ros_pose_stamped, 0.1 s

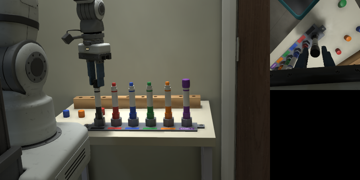R 394 -80 150, 0 0 -100, 62 78 0, 32. Base. Camera -590 -374 353, 96 17 -23, 16 -99 -5
pose: {position: {x: 0.3937, y: -0.0797, z: 0.1500}, orientation: {x: -0.328, y: -0.945, z: 0.000, w: 0.001}}
gripper: {position: 0.0323}
base: {forward: 0.0000, left: 0.0000, turn_left: 0.000}

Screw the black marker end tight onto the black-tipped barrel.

pose: {position: {x: 0.3938, y: -0.0797, z: 0.1508}, orientation: {x: -0.245, y: -0.970, z: 0.000, w: 0.001}}
gripper: {position: 0.0153}
